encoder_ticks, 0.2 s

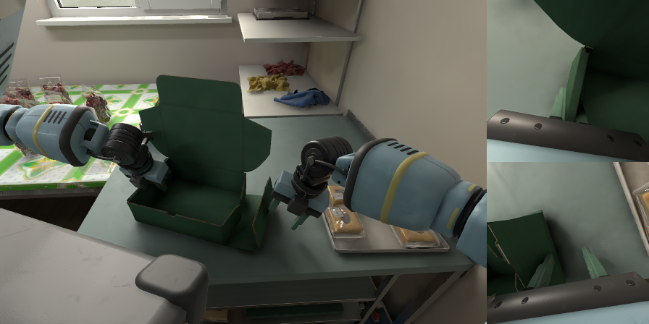R joints 127 49 -106 104 -74 66 -129, 507 -196 40, 1 31 -95, -1 -95 -31, 55. L joints 125 39 -107 112 -109 72 -102, 533 163 20, 35 1 -94, 0 -100 -1, 9. Torso joints 402. Base. Camera 115 -225 503, 76 24 -61, 30 -95 -1
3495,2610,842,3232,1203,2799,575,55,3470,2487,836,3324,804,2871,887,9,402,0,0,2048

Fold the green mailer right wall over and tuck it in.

3492,2627,868,3235,1271,2750,540,56,3474,2485,833,3333,783,2875,900,0,399,0,0,2048
